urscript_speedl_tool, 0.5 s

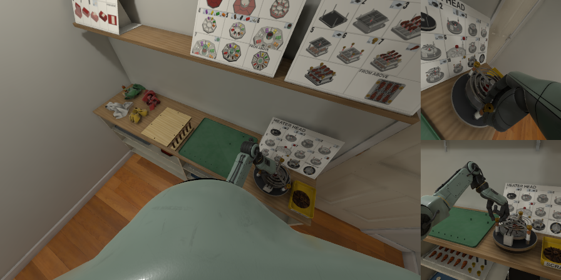R 308 796 319, 0 100 0, 97 0 -25, 19, tips 19 35 148, 31 73 150, 8 73 150, -14 51 67. Base. Camera 1807, 0 83 56, 100 0 0

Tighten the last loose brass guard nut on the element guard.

speedl(in_tool([0.000, 0.000, 0.000, 0.01, -0.02, -1.34]), a=5)
rq_move(181)
set_thumb([0.000, -0.011, 0.000])
set_index([0.001, 0.017, 0.000])
set_middle([0.000, 0.017, 0.001])
set_ring([0.000, -0.005, 0.019])
set_base([0.000, 0.000, 0.000])
